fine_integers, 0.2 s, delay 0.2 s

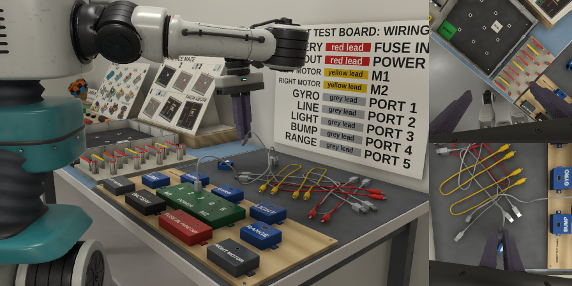R 365 -481 113, -3 -10 -99, -50 86 -7, 11. L 439 -43 330, 0 0 -100, 0 -100 0, 128. Base. Camera -709 -447 364, 97 4 -25, 4 -100 0
36493,-48063,11315,8031,-29749,1345,1079,43874,-4273,33018,31411,30,2,12800,0,0,0

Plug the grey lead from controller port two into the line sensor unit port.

33622,-44541,11304,8173,-28755,1623,0,43889,-4273,33014,31409,29,7,12800,0,-1,0
